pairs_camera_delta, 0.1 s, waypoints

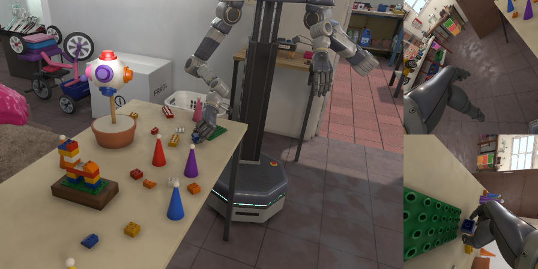R -21 13 1308, -69 71 14, 33 48 -82, 28, tips 15 17 124, 15 76 125, 6 43 74, -10 40 66, -21 38 59. L 457 -191 1304, -5 87 49, 5 -49 87, 96, tips 15 12 123, 21 -106 124, 4 -106 125, -13 -107 122, -28 -104 102. Base. Camera 1422, 5 -87 -49

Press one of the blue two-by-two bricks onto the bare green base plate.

R: position x=+0 y=+0 z=-1 rotation rx=+4.4 ry=+6.3 rz=-10.5 thumb thumb_x=+0 thumb_y=-1 thumb_z=+0 index index_x=+0 index_y=-1 index_z=+0 middle middle_x=+0 middle_y=+0 middle_z=-2 ring ring_x=+0 ring_y=+0 ring_z=+0 little little_x=+1 little_y=+0 little_z=-1 | L: position x=+0 y=+0 z=+0 rotation rx=-0.2 ry=+0.1 rz=+0.1 | base forward=+0 left=-1 turn_left=+0.0
